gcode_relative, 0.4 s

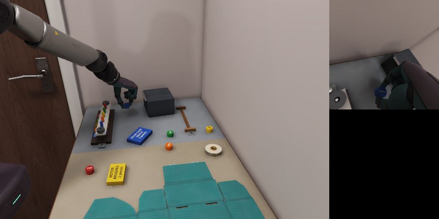R 286 584 50, 0 0 -100, 60 80 0, 9, tips 15 30 124, 16 64 125, 6 44 67, -10 40 59, -21 40 54. Base. Camera 605 -289 483, -16 88 -45, 99 17 -3

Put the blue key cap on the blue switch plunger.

G91 G1 X-16.7 Y-80.2 Z34.7 A0.2 B-0.1 C-2.7 S0.0
M100 (middle) 0.0 0.0 -1.4
M100 (ring) 0.0 1.0 -0.3
M100 (little) -0.4 1.2 -1.0
